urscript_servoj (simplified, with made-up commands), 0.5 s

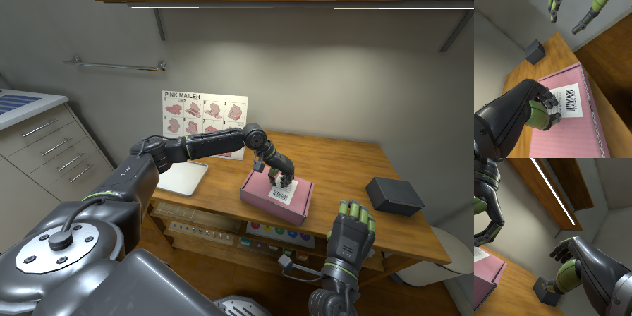R joints 22 33 -72 131 -65 -80 75, 430 -87 955, 88 -6 -46, 47 3 88, 49, tips 15 14 125, 21 79 125, 4 79 125, -12 80 121, -28 82 110. L joints 66 42 -70 96 83 -60 -19, 504 104 889, 1 0 -100, -40 92 0, 15, tips 15 -32 125, 21 -62 126, 4 -62 125, -12 -63 121, -28 -64 110. Torso joints 399. Base. Head 30 43. Camera 93 42 1373, 64 37 -68, 50 -86 0
right: servoj([0.3884, 0.5789, -1.2539, 2.2826, -1.1373, -1.4013, 1.3006])
right: rq_move(124)
right: set_thumb([0.015, 0.014, 0.125])
right: set_index([0.021, 0.079, 0.125])
right: set_middle([0.004, 0.079, 0.125])
right: set_ring([-0.012, 0.080, 0.121])
right: set_little([-0.028, 0.082, 0.110])
left: servoj([1.1560, 0.7310, -1.2185, 1.6751, 1.4555, -1.0403, -0.3271])
left: rq_move(215)
left: set_thumb([0.015, -0.032, 0.125])
left: set_index([0.021, -0.062, 0.126])
left: set_middle([0.004, -0.062, 0.125])
left: set_ring([-0.012, -0.063, 0.121])
left: set_little([-0.028, -0.064, 0.110])
set_torso([0.399])
set_base([0.000, 0.000, 0.0000])
set_head([0.5264, 0.7444])

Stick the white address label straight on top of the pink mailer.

right: servoj([0.3897, 0.5780, -1.2533, 2.2852, -1.1357, -1.4029, 1.2965])
right: rq_move(122)
left: servoj([1.1549, 0.7965, -1.2478, 1.8243, 1.4172, -1.0196, -0.2216])
left: set_thumb([0.015, -0.031, 0.125])
left: set_middle([0.005, -0.062, 0.125])
left: set_little([-0.028, -0.065, 0.110])
set_torso([0.398])
set_base([0.000, 0.000, 0.0002])
set_head([0.5242, 0.7451])
